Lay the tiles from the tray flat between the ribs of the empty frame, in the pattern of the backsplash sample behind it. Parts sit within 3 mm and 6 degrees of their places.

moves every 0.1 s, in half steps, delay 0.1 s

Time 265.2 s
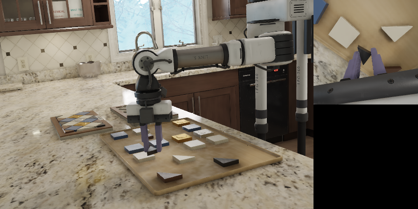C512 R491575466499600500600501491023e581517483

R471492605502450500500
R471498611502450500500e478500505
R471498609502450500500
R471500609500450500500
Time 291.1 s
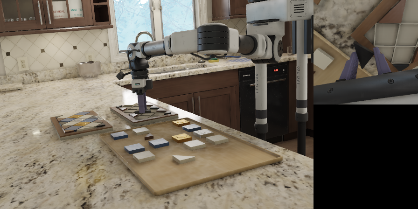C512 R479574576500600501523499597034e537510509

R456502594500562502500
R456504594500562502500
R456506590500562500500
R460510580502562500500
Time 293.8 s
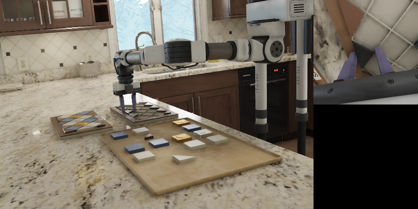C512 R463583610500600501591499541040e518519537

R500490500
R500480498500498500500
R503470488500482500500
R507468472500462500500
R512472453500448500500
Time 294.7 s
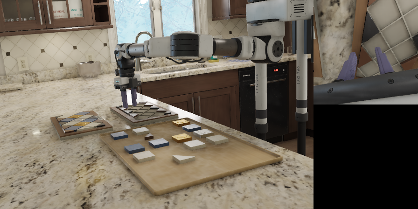C512 R467574594500600501559499581034e527512521

R528500405500438498500
R528500405500438498500
R528500405500436500500
R528500405500436500500
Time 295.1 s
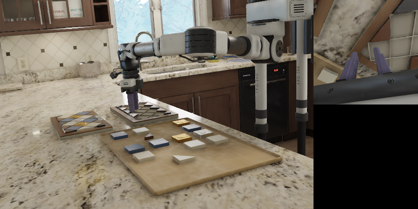C512 R473574574500600502517498599034e539510507

R528500405500438500500e560498447
R526500405500438498500
R526500407500438498500
R528500405498438498500
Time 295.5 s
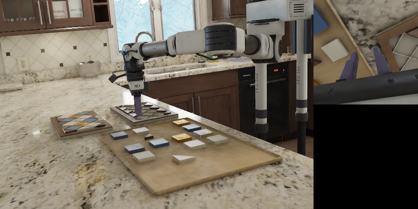C512 R479574554500600502471498596034e552509496

R528500405498438500500
R528502405500438500500
R526506409500438500500
R524514417500438500500
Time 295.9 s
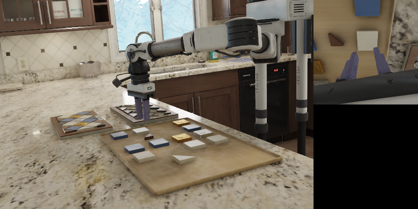C512 R485574534499600501432499573034e566507489

R521520429500440498500
R514520449500450498500
R509518470498462500500
R505512486498480500500
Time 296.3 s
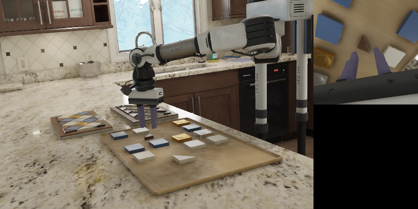C512 R488578521500600502410499543034e572507487

hold
hold
hold
R500512500500500500500
R500524500
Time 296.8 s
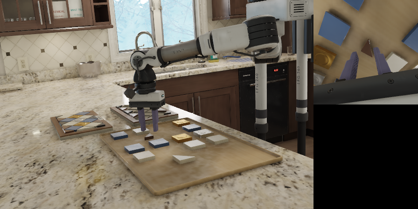C512 R489579519500600501406500535034e572508486

R500528500
R500522500500500500484
R500512500
R500506500
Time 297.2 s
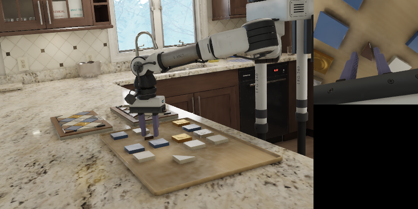C512 R489584519500600501406500535034e572510486

hold
hold
R500502500
R500502500500500500494
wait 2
R500490500
R500478502500502500500
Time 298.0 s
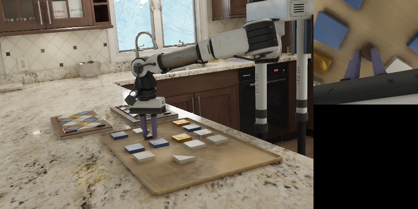C512 R489585519500600501406500535023e572510486

R497464512500518500500
R493460526500536500500
R488466543500548500500
R485474559500556500500
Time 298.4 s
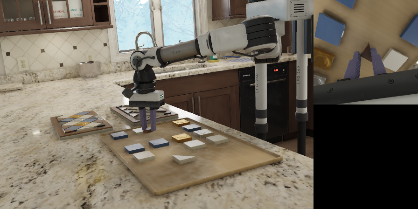C512 R488577523500600501414499550023e570507488

R481484575500558500500
R478492583500558500500
R478498589500558500500
R480500589500558500500e445516528
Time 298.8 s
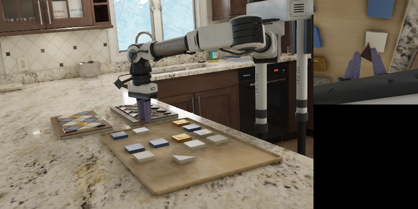C512 R484574539500600500442500582023e559507492

R480500589502558500500
R478500587502558500500
R478502587500558502500
R478506587500558502500
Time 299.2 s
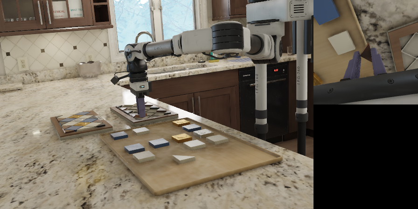C512 R480574555500600501476499597023e550509498

R480512577500558500500
R483516565500556500500
R490518548500548500500
R495516530502536500500
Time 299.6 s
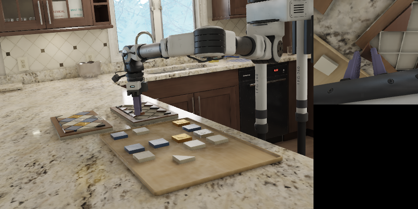C512 R476577573500600501523499597023e538512508

R497510512502520500500
hold
hold
R500500500
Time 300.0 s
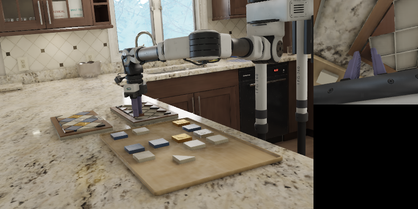C512 R475579576500600502535499594023e537513508

R500502500
R500508500
R500514500
R500516500
R500514500
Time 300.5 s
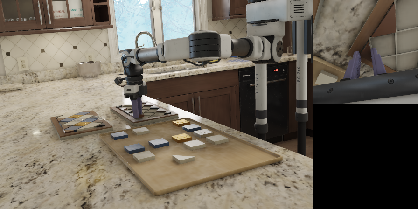C512 R475580576500600501535499594023e537514508

R500510500
R500506500
hold
hold
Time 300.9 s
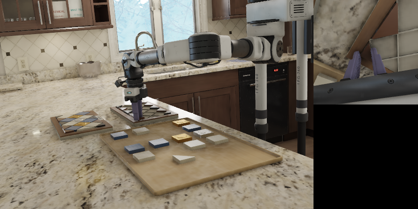C512 R475583576500600502535498594023e536515508

R500500500
hold
R500500500498500500510
R500500500498500500505
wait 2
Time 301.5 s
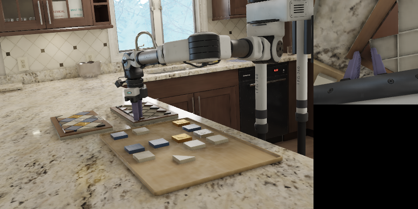C512 R475583576500600501535499594023e536515509

hold
hold
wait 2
R500490500
R500480498
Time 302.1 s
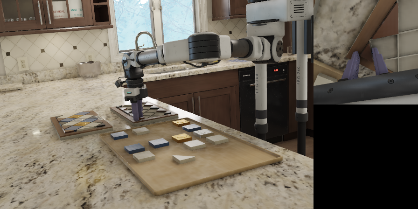C512 R475582576500600501535499594028e536515509

R505470486
R511468470500500500517
R518472447
R523478427
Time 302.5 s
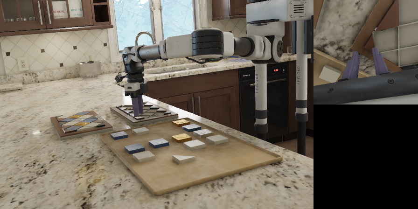C512 R477576570500600501535500594035e541511505

R528488409
R533494399
R535498395
R535498393e580506452
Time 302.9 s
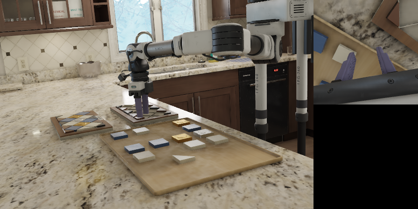C512 R483574552500600501535499594045e552510496

R535500393e578510458
R535500393
R533502393
R533500393
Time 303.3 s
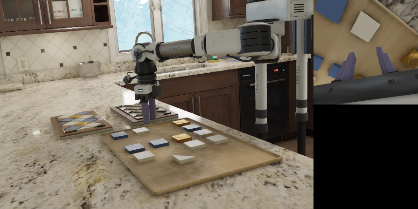C512 R490574530500600501535499594045e568511487

R535500393
R535500395
R535500393
R535500393
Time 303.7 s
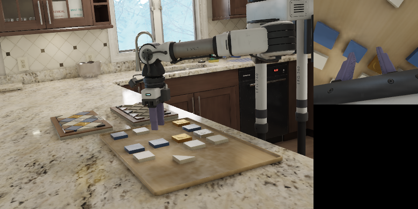C512 R497574507499600501535499594045e583512483

R535500393
R535502395
R535504395
R533508395
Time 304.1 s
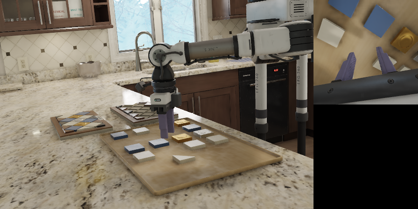C512 R504574485499600501535499594045e594513481

R530512405
R526518421
R519520445e512518499
R512518466e506518498
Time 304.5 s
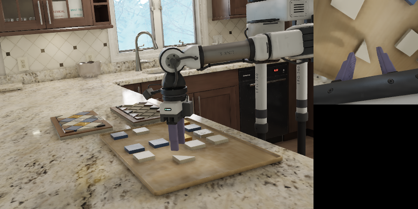C512 R511578465499600501535500594045e600516480

R505510484
hold
hold
hold
R500514502
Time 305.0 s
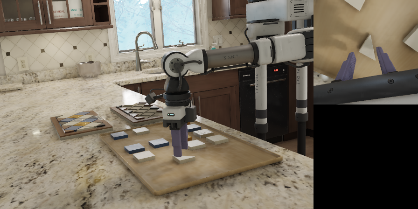C512 R511579463499600501535500594045e601517480

R500524502
R500526500
R500520500500502500483
R500514500
